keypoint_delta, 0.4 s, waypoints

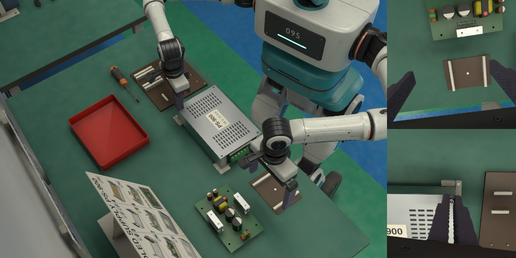R -143 1183 944, 0 100 -1, -45 0 89, 7. L 123 1099 576, 0 100 0, -57 0 82, 128. Base. Camera 1267, -6 81 58, 100 8 0

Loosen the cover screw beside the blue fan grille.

R498501500510500521494500480 L500500500
